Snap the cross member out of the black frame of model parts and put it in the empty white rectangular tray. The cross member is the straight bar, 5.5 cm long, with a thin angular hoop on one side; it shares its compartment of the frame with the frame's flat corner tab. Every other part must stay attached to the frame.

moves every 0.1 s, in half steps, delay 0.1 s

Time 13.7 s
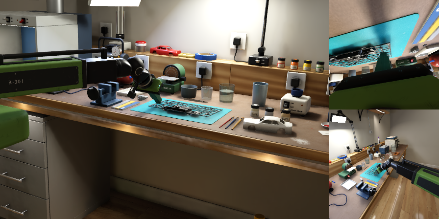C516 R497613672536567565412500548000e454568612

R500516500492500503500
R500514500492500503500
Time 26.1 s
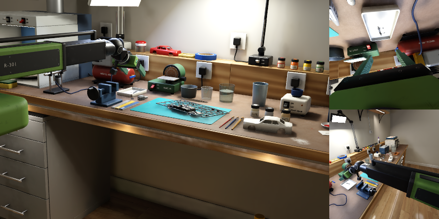C516 R467595736529555578406500535081e434557662

hold
hold
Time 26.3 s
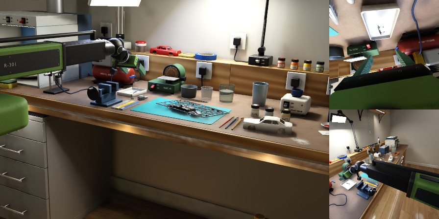C516 R467594736530555578406500535081e434557662

hold
hold
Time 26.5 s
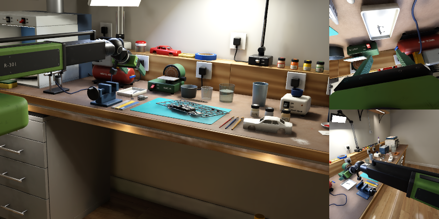C516 R467594736530555578406500535081e434557662

hold
hold
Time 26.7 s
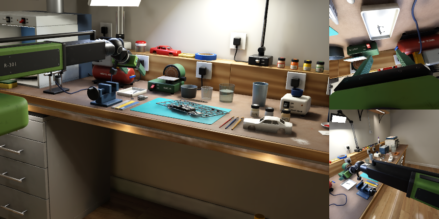C516 R467594736530555578406500535081e434557662

hold
hold
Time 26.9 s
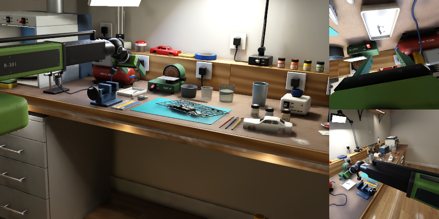C516 R467594736530555578406500535081e434557662

hold
hold
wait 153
done
